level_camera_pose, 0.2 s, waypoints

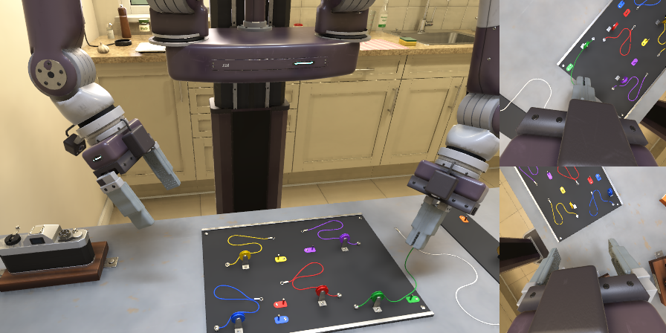R -145 312 416, 46 88 -10, -19 -1 -98, 94. L 277 372 389, -39 86 -32, -64 0 77, 2. Base. Camera 454, 0 52 86, 100 -1 0
R464578354546588490481499402094 L569593347461586468436500577002 B500500500

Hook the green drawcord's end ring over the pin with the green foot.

L565599341461586467436500577000
